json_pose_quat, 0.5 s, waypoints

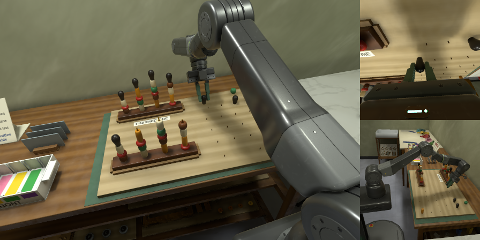R 687 -11 84, -49 5 -87, -10 -100 0, 24. Base. Camera 16 243 533, 77 -16 -61, -27 -96 -9
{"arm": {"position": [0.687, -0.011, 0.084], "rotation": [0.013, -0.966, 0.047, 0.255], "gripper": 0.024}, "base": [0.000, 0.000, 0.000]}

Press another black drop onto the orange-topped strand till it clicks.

{"arm": {"position": [0.597, 0.137, 0.148], "rotation": [0.013, -0.965, 0.047, 0.257], "gripper": 0.015}}
